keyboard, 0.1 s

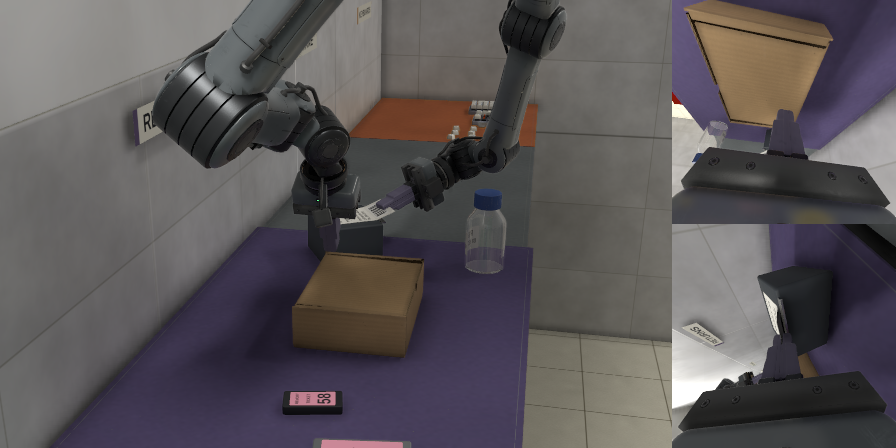R 95 547 1647, -82 33 -47, 32 94 10, 0. L -9 484 1288, 7 91 41, -98 -2 22, 0. Base. Camera 640, 0 33 94, 100 0 0

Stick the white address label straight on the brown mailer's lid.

R> a1 r15 x1
